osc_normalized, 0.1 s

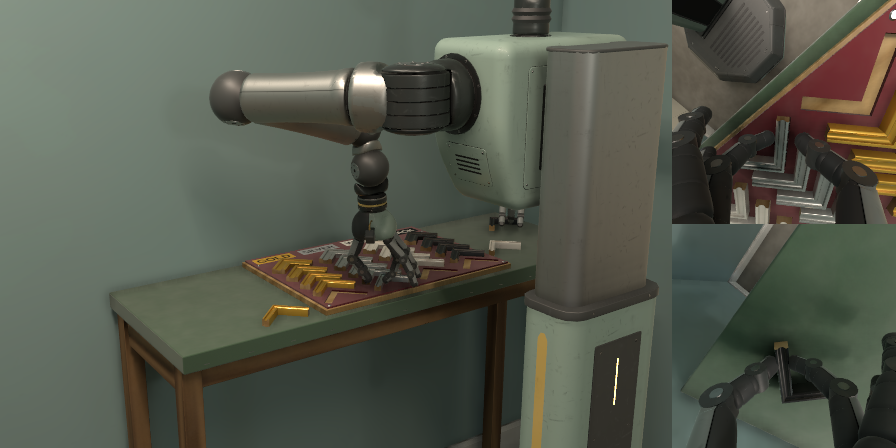R 562 -496 28, 0 5 -100, -70 71 3, 7, tips 0 -14 145, 23 97 134, 0 11 146, -23 96 135. L 358 95 43, 0 -8 -100, 71 70 -6, 20, tips 0 21 144, 23 -79 144, 0 -17 147, -23 -80 144. Base. Camera -981 1088 636, 80 -53 -28, -56 -83 -1

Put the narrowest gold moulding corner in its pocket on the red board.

[-0.027, 0.034, 0.061, 0.000, 0.000, 0.000, 1.00, 0.000, 0.000, 0.000, 0.000, -0.016, 0.008, 0.000, 0.000, 0.000, 0.000, -0.006, 0.004, 0.001, 0.072, 0.016, 0.000, 0.000, 0.000, 0.67, 0.000, 0.000, 0.000, 0.000, -0.015, -0.009, 0.000, 0.000, 0.000, 0.000, -0.014, -0.004, 0.000, 0.000, 0.000]
